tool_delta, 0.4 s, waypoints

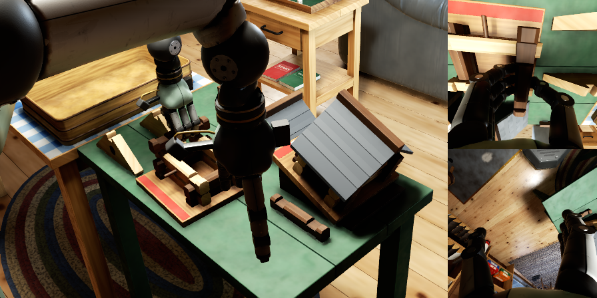R -16 519 601, 0 100 0, -16 0 99, 126, tips 0 -75 145, 23 74 147, 0 74 147, -23 74 147. L -187 764 1195, 0 100 0, -59 0 81, 21, tips 0 20 144, 23 -18 146, 0 -18 147, -23 -19 146. Base. Camera 1680, -6 57 82, 99 10 0

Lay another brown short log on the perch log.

R500500500500500500500 L499498501500500500485t500488496i500508498m500507497r500506498 B500500500
